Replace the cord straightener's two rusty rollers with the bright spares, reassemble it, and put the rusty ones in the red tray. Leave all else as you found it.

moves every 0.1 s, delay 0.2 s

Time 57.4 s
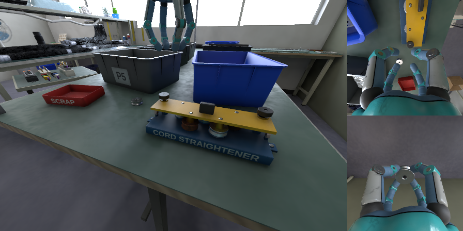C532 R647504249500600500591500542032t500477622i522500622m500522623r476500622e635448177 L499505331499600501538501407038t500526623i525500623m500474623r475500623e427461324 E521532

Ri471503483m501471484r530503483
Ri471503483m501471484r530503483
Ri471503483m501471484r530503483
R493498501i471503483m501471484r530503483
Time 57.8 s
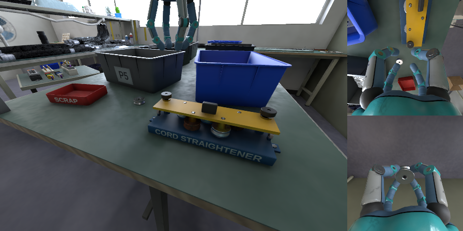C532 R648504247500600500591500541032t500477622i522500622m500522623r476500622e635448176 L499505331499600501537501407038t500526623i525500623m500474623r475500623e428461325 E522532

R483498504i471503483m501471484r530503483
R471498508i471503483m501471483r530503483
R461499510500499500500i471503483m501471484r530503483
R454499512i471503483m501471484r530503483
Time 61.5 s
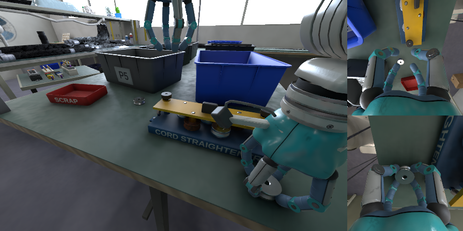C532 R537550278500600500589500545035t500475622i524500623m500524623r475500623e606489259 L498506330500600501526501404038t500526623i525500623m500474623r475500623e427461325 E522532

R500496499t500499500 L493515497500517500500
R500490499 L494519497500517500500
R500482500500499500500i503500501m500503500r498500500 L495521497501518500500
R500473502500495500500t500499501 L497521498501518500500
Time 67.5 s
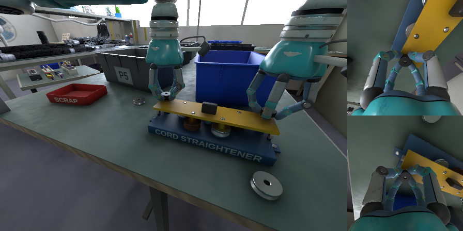C532 R549534306500600500420500559020t500484622i517500622m500517622r483500622e606475261 L495534327499600500582501443020t500517621i517500622m500484622r483500622e423480324 E522532

R499497500501446500500 L500497500500446500500
R499497500501445500500 L500497500500445500500e500500500
R499497500501445500500 L500498500500446500500
R499497500501446500500e499495501 L500497500500446500500
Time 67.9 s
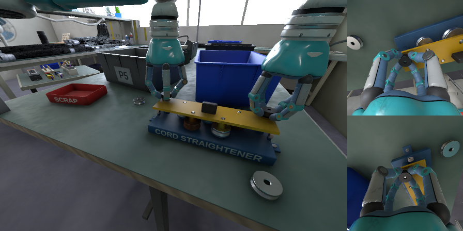C532 R549534306500600500401500484020t500484622i517500622m500517622r483500622e606474262 L495534327499600500598501519020t500517621i517500622m500484622r483500622e423482324 E522532

R499497500501446500500 L500497500500445500500
R499497499501445500500 L500498500500445500500
R499497499501445500500 L500497500500445500500
R499497499500446499500 L500497500500446500500
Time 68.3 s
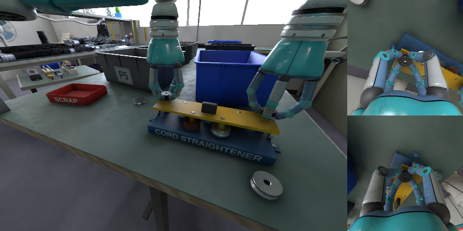C532 R549534306500600500443500418020t500484622i517500622m500517622r483500622e606473262 L495534327499600499555501584020t500517621i517500622m500484622r483500622e423482324 E522532

R499497499500445499500 L500498500500446500500
R499497499500445500500e500496500 L500497500500446500500
R500497499501445501500 L500497499500445500500
R500497499501458500500 L500498499500457500500
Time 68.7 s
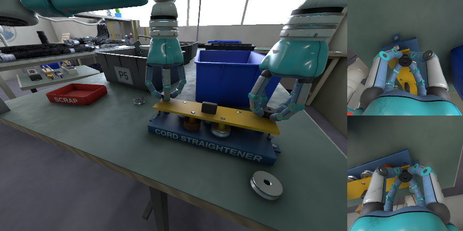C532 R549534306500600500519500402020t500484622i516500622m500517622r483500622e605473262 L495534327500600499478501598020t500517621i517500622m500483622r483500622e423485323 E522532

R500497499500479500500 L500498500500479500500
hold
hold
L499497499501500500500
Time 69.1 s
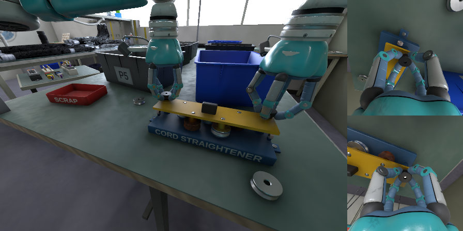C532 R549534306500600500569500428020t500484622i516500622m500517622r483500622e606472262 L495534327501600499429501570020t500517621i517500622m500484622r483500622e423486323 E522532

hold
hold
hold
hold
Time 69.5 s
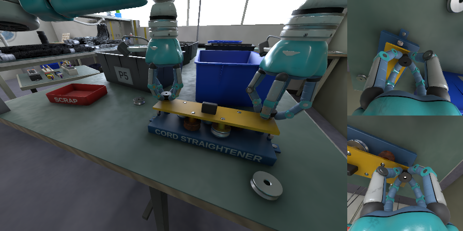C532 R549534306500600499570500429020t500484622i516500622m500517622r483500622e605473262 L495534327501600500427501569020t500517621i517500622m500484622r483500622e422486323 E522532

R500496499
R500495499 L499496499
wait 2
R500496499501501500500t500520488i472500481m500472482r529500481 L499496499500501500500t500481488i472500481m500529481r529500481
R500496499501503500500t500500499i499500500m500499500r501500500 L499496499500503500500t500500499i499500500m500501500r501500500
R500496499500507500500t500499500i501500500m500501500r499500500 L499497499500507500500t500501500i501500500m500499500r499500500
R500496499500514500500t500498500i502500500m500502500r498500500 L499497499500514500500t500502500i502500500m500498500r498500500
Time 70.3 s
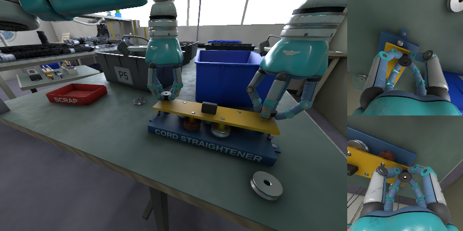C532 R549534306500600500570500428021t500483622i517500622m500517622r482500622e606472262 L495534327501600499428501570021t500517621i517500622m500483622r483500622e422486323 E522532

R500497499500529500500t500498499i502500499m500503499r498500499 L499498499500529500500t500503500i502500499m500498499r498500499
R500498499499544500500t500497499i503500499r498500499e500499500 L500498499501544500500i502500499m500498499
R499499499499551500500t500498500 L500499499501551499500r499500499
R499499499500553500500 L500499499500553499500t500499500i503500500m500497500r498500500
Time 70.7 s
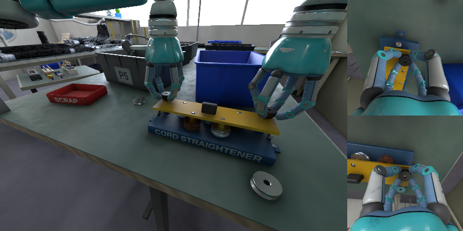C532 R549533306500600500544500410027t500480622i520500622m500521622r479500623e606472262 L495533327500600499453501588028t500521622i520500622m500480623r479500623e422485323 E522532

R499500499500553500500t500499501i502500501m500502501r498500501 L500499499500553500500t500501501i503500501m500497501r497500501
R500499499500553500500t500498501i503500501m500502501 L500498499500553500500t500502501i503500501m500497501r497500501
R500498499500553500500t500498501m500503501r498500501e500499500 L500498499501553500500t500503501
R499498499500553500500t500498501 L499498500501553500500r498500500
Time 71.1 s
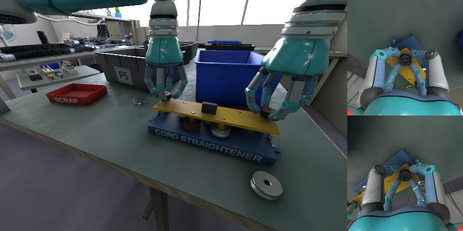C532 R549534306500600500478500403031t500478622i522500622m500522622r478500622e606473262 L495533327500600499519501598031t500521622i522500622m500477622r478500622e423483323 E522532

R500498499500553501500r498500500 L499499499500553500500i501500500m500499500
R500499499500552501500t500499500 L500499499500552500500t500501500
R500499500499553500500e499500501 L500498499500553499500
R499499499499553500500 L500498499500553499500
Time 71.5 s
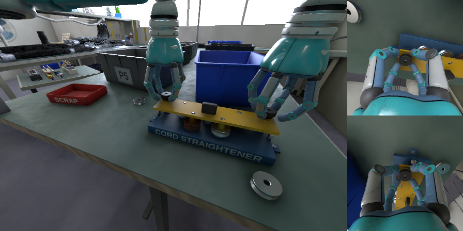C532 R549534306500600500411500455035t500476623i524500623m500524623r476500623e606473261 L495533327499600499588501548035t500524623i524500623m500476623r475500623e423481324 E522532

R499498499500553500500 L499499500501553500500
R500498499500552500500 L500498500501553500500
R500499499500553500500 L500498499500553500500
R500499500500553500500e501500499 L499499499500552500500
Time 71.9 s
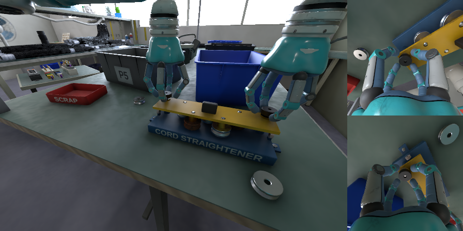C532 R549533306500600500405500530036t500475623i524500623m500525623r475500623e606473262 L495533327499600500596501472036t500525623i524500623m500475623r475500623e423480324 E522532

R500498499500553500500 L500499499500552499500
R500498499500553500500 L500498499501553499500
R499499499500553501500 L500498499501553500500
R499499500500553501500 L500498500500553500500
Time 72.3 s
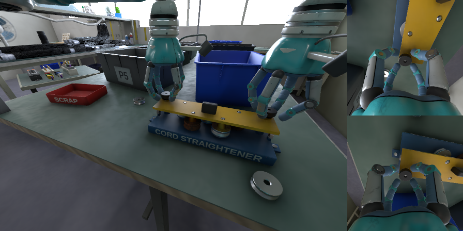C532 R549533306501600500454500589036t500475623i524500623m500525623r475500623e606474262 L495533327500600500550500413036t500525623i524500623m500475623r475500623e423479324 E522532

R500499499499552500500e500500500 L500499499500553500500
R500498499500549500500 L499499499500550500500
R500498500500531500500 L499498499500531500500
R500499499500512500500 L500498499500511500500
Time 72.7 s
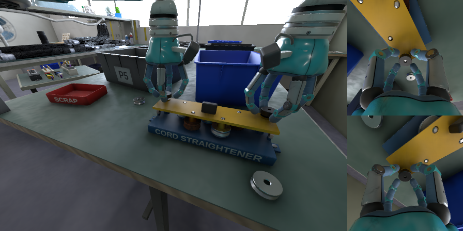C532 R549534306500600500519500598036t500475623i524500623m500525623r475500623e605475262 L495533327500600501484501401036t500525623i524500623m500475623r475500623e422477324 E522532

hold
hold
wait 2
L500499500
R500499500
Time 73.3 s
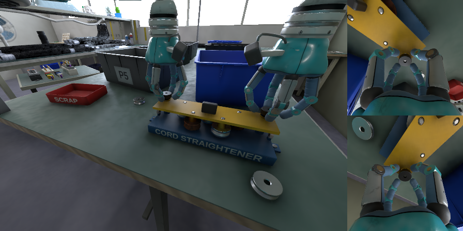C532 R549533306500600500546500589036t500475623i524500623m500525623r475500623e606475262 L495533327500600500457500410036t500525623i524500623m500475623r475500623e422477324 E522532

L500500499
R499499499
hold
hold
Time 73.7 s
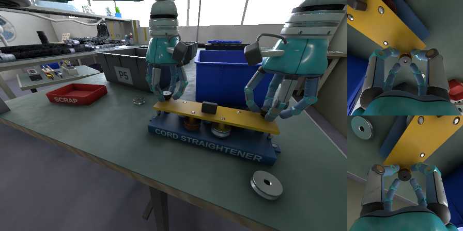C532 R549534306500600500546500589036t500475623i524500623m500525623r475500623e605475262 L495533327500600500458500409036t500525623i524500623m500475623r475500623e423477324 E522532

R500499499500499500500t500505500i496500500m500496500r505500500 Lt500496500i496500500m500505500r504500500
R500499499500498500500 L500498499500498500500
R500499499500497500500t500505500i496500500m500496500r505500500 L500498499500497500500t500496500r504500500
R500498500500496500500t500505500i496500500m500496500r505500500 L500498500501496500500t500496500i496500500m500505500r505500500
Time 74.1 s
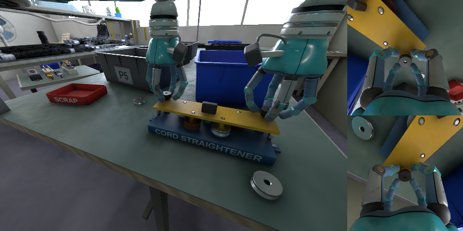C532 R549534306500600500545500590032t500477623i523500623m500523623r476500623e605476262 L495533327500600500458500409032t500523623i523500623m500477623r476500623e423477324 E522532

R500498500500493500500t500505500i496500500m500496500r505500500 L499498500501493500500t500496500i496500500m500505500
R500498500500488500500t500499500i496500500m500496500r505500500 L499499499500488500500t500501500i496500500m500505500r505500500
R500499500501473500500t500502499i499500500m500499500r502500499 L500499499500472500500t500499500i500500501m500501500r501500500
R500499499501457500500t500512495i487500494m500487494r514500493 L500499499500457500500t500490496i487500494m500514493r513500494
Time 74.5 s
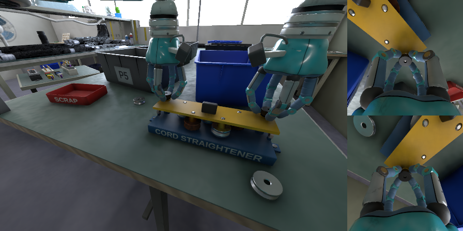C532 R549534306500600500537500593025t500481624i520500623m500519623r481500624e605476262 L495533327500600501466501406025t500520623i519500623m500481624r480500623e423477324 E522532

R500499499500448500500t500521489i475500485m500476485r526500484 L500499499500449500500t500482490i476500485m500525484r525500485
R500498499500447500500t500526484i467500476m500468477r533500476e499495501 L500499499499447500500t500483491m500525485
R499498499501448500500i468500477m500469478r531500477 L500498499500447500500i478500487
R499498499501447500500t500524485i469500478r531500478 L500497499500447500500t500484491i478500487m500524485r524500486
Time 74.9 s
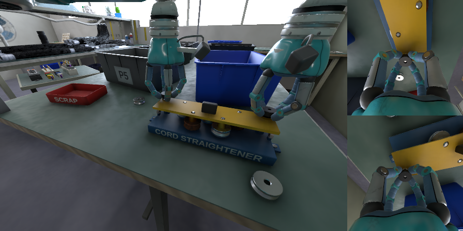C532 R549534306500600500484500599022t500482623i518500623m500517622r483500623e606476261 L495533327499600501518501402022t500518623i517500622m500483623r482500623e423478324 E522532

R500497499501447500500m500470479 L500497499500448500500t500483491i477500487m500525485r525500485
R500497500500447499500 L500498499500447500500i477500486m500526484
R500497499500447499500 L500498499500447500500t500482490i476500485r526500484
R500497499501447500500e499496501 L500498499500447500500m500527483
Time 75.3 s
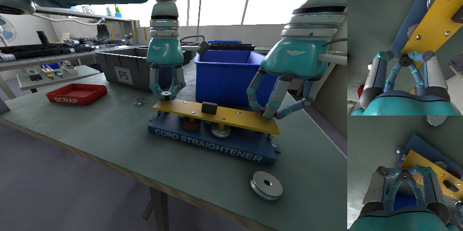C532 R549534306500600500414500552021t500483623i518500622m500517622r483500622e606474261 L495534327499600500587501451021t500518622i517500622m500483623r482500622e423480324 E522532

R500497499501447500500 L500498499500447500500t500481489i474500483m500528481r528500482
R500497499501447500500 L500497499500447500500t500480488m500529480r528500481
R500498500500447500500 L500498499500447500500t500478487i471500480m500532478r531500479
R500498500500448500500 L500498499500448500500t500478486r531500478
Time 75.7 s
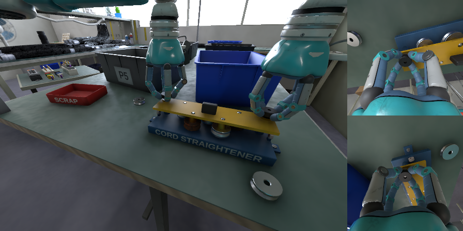C532 R549534306500600500403500477020t500483623i517500622m500517622r483500622e606474262 L495534327499600499597501526021t500518622i517500622m500483622r483500622e423482324 E522532

R500497499501447500500e501496500 L500497499500447500500
R500497499501447500500 L500498499500447500500e500501500
R500497500501447500500 L500497499500447501500
R500497500500448500500 L500497499500448501500
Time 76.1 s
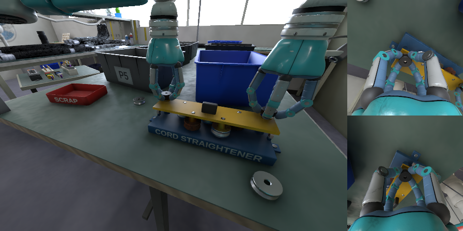C532 R549534306500600500447500415020t500483623i517500622m500517622r483500622e606473262 L495533327500600499551501586020t500517622i517500622m500483622r483500622e423483323 E522532

R500497500500448500500 L500498500500448500500
R500497500501447500500 L500498500500447500500
R500497500501447500500 L500497499500447500500
R500497500501450500500e499496501 L500498499500450500500
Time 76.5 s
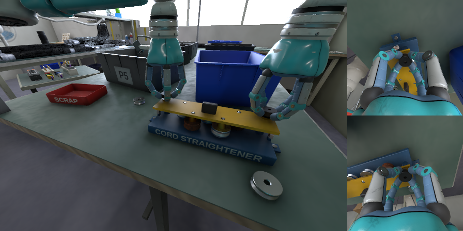C532 R549534306500600499521499402020t500483623i517500622m500517622r483500622e606473262 L495534327500600499476501597020t500517622i517500622m500483622r483500622e423484323 E522532

R500497500501469500500 L500498499500469500500
R500497500501488500500 L500497499500488500500
R500498500500498500500
hold
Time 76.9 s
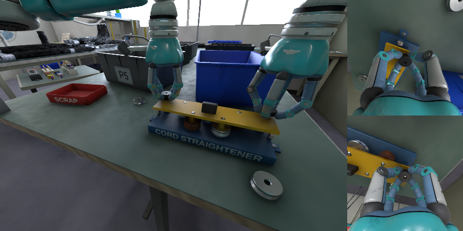C532 R549534306500600500570500429020t500483623i517500622m500517622r483500622e606472262 L495533327501600500428501569020t500517622i517500622m500483622r483500622e423486323 E522532

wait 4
L500496499
Li470499480r531499479
Li470499480r531499479
Li470499480r531499479
Rt500513493i483501491m500483491r517501491 Lt500488494i484499492m500518491r517499491
R500497500500502500500t500501500i499500500m500499500r501500500 L500497499500502500500t500499500i499500500m500501500r501500500
R500497500500506500500t500499500i501500500m500501500r499500500 L500497499500505500500t500501500i501500500m500499500r499500500
R500498500500510500500t500498500i503500500m500502500r498500500 L500497500500509500500t500502500i502500500m500498500r498500500
